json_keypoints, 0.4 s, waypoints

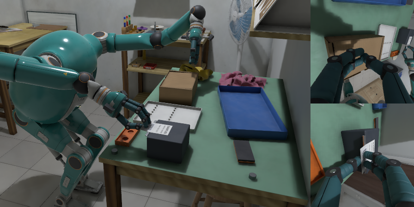R 614 -445 81, 87 0 -49, 49 0 87, 1, tips 0 -8 146, 12 11 147, -12 9 148. L 669 64 146, 7 -58 -81, 3 -81 59, 0, tips 0 4 145, 12 -4 146, -12 -4 146. Base. Camera 895 -1217 548, -27 86 -43, 95 30 1
{"right": {"points": [509.2, -444.3, 139.8, 608.4, -444.7, 71.6, 618.8, -444.8, 90.0], "thumb": [0.0, -8.3, 146.1], "index": [11.5, 10.6, 146.8], "middle": [-11.5, 9.2, 147.6]}, "left": {"points": [661.2, 134.3, 243.4, 669.6, 56.2, 152.0, 668.9, 72.4, 140.3], "thumb": [0.0, 4.4, 144.7], "index": [11.5, -4.2, 146.2], "middle": [-11.5, -4.1, 145.8]}, "base": [0.0, 0.0, 0.000]}

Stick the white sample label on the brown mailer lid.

{"right": {"points": [509.6, -444.6, 142.4, 609.2, -445.0, 74.7, 619.0, -445.1, 92.1], "thumb": [0.0, -2.0, 143.8], "index": [11.5, 6.0, 145.2], "middle": [-11.5, 2.8, 145.3]}, "left": {"points": [661.3, 134.2, 243.2, 669.6, 56.2, 151.9, 669.0, 72.4, 140.2], "thumb": [0.0, 2.9, 144.2], "index": [11.5, -4.0, 146.0], "middle": [-11.5, -2.4, 145.0]}, "base": [0.0, 0.1, 0.000]}
